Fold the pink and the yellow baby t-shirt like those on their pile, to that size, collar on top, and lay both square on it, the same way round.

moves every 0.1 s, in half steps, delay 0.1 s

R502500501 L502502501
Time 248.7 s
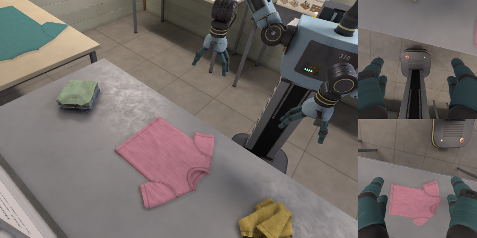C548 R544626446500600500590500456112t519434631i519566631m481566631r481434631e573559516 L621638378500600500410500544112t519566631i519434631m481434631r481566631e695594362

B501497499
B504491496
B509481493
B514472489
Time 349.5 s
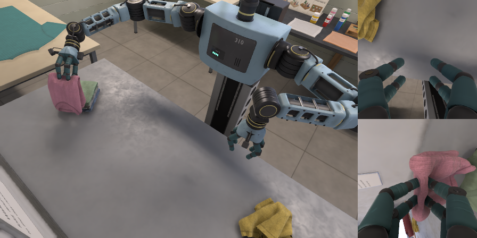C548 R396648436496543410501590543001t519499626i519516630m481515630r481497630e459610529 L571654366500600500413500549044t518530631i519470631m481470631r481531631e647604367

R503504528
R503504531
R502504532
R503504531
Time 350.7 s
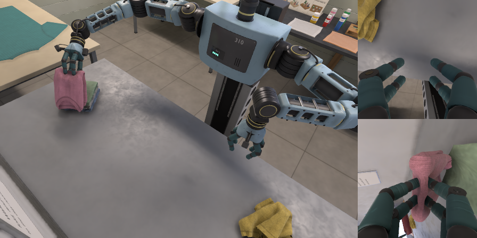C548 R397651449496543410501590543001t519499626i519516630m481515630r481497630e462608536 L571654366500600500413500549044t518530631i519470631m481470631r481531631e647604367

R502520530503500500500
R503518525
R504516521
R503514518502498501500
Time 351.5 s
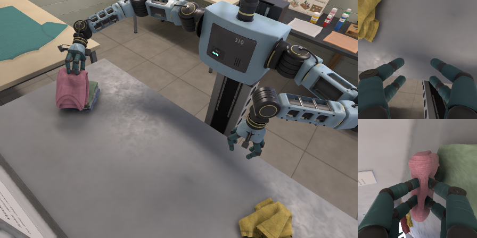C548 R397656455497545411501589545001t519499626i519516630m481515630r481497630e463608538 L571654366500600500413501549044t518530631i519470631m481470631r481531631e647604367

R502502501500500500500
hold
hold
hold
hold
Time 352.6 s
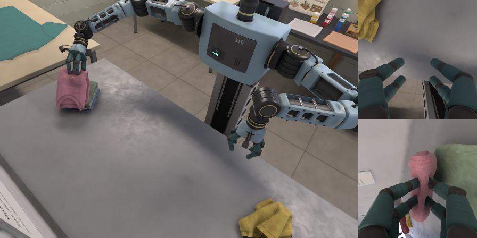C548 R397657457496546411502589546001t519499626i519516630m481515630r481497630e464608538 L571654366500600500413501549044t518530631i519470631m481470631r481531631e647604367

R503532528506500499500
R503532528
R503532528504500501500
R503530525504500501500
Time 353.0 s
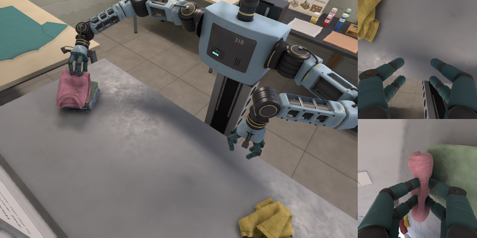C548 R397662461497548412502588548001t519499626i519516630m481515630r481497630e464608538 L571654366500600500413501549044t518530631i519470631m481470631r481531631e647604367

R504528524504500501500
R504526521504500501500
R502524520504500501500
R503524518
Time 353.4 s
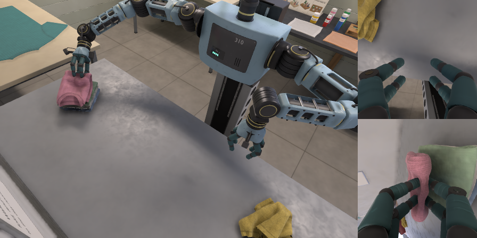C548 R397666464496550414502587550001t519499626i519516630m481515630r481497630e464608539 L571654366500600500413501549044t518530631i519470631m481470631r481531631e647604367

R502524517503500500500
R502526517504500501500
R502524517504500501500
R503522515504500501500
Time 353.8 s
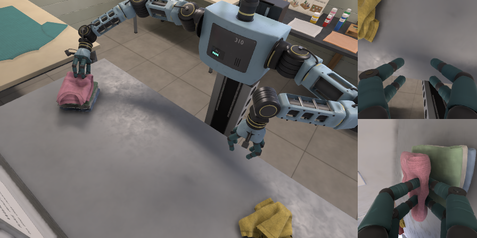C548 R397670467496552415502586552001t519499626i519516630m481515630r481497630e464609538 L571654366500600500413500549044t518530631i519470631m481470631r481531631e647604367

R503520515
R503518513503500500500
R502514510
R502510507
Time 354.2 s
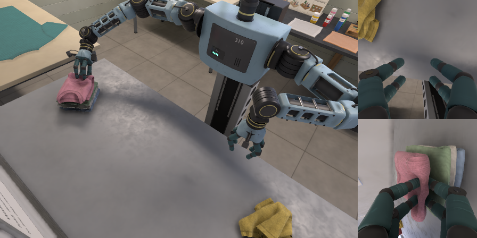C548 R397673469496554416502584553001t519499626i519516630m481515630r481497630e464609538 L571654366500600500413500549044t518530631i519470631m481470631r481531631e647604367

hold
hold
hold
hold
Rt500528477i500450454m500451453r500544450
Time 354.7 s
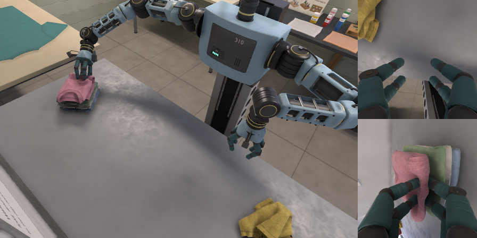C548 R397674470496554416503584554001t519499626i519516630m481515630r481497630e464610538 L571654366500600500413501549044t518530631i519470631m481470631r481531631e647604367

Rt500516488i500460472m500461472r500533471
Rt500494501i500486494m500487494r500504495
Rt500481504i500503500m500505500r500483501
Rt500479505i500506501m500507501r500481502
Rt500482504i500508502m500509502r500482502
Rt500493501m500505501r500491501
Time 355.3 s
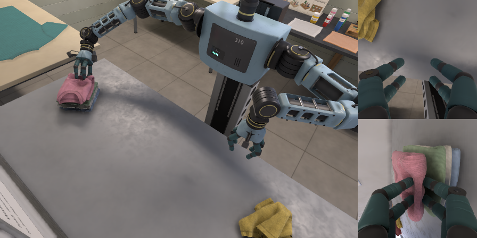C548 R397674470496554416502584554017t519484630i519517630m481517630r481485630e464610538 L571654366500600499413501549044t518530631i519470631m481470631r481531631e647604367

Rt500501500r500498500
Rm500503501r500502500
R502502501501500498500t500504499i500496499m500497500r500505499
Rt500508497i500487496m500488496r500513496
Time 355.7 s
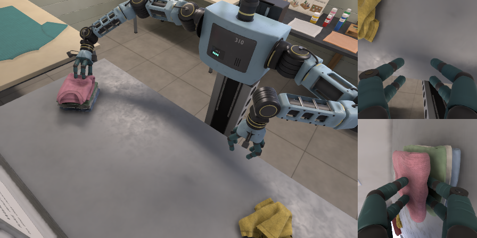C548 R397674470496554416502584554026t519478631i519520631m481520631r481477631e464610538 L571654366500600499413500549044t518530631i519470631m481470631r481531631e647604367

R502500501t500510497i500484495m500484495r500515495
R502498501502500501500t500505498i500490497m500490497r500509497
R500498503t500501500i500498500m500498500r500502500
R502500504t500500501i500501501m500501501r500500501
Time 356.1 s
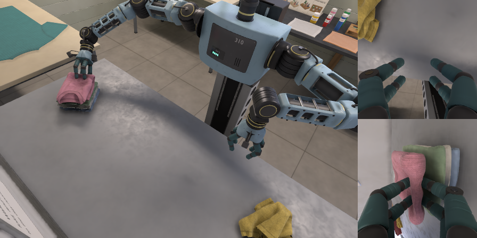C548 R397674470497555416503584554008t519486629i519509628m481510628r481488628e464610538 L571654366500600500413501549044t518530631i519470631m481470631r481531631e647604367

R501500508t500499501i500502501m500501501r500499501
R503500513i500502501m500501501r500499501
R502500520m500501501
R503500525503500500500i500501501m500501501
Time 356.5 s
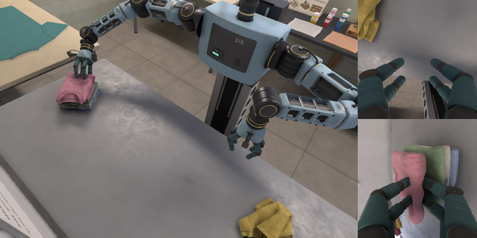C548 R397674471496555417502584555011t519484630i519511629m481512629r481486630e464609539 L571654366500600500413501549044t518530631i519470631m481470631r481531631e647604367

R502500530r500499501
R503500531m500501500r500499500
R504500534503500500500t500500501
R504500534
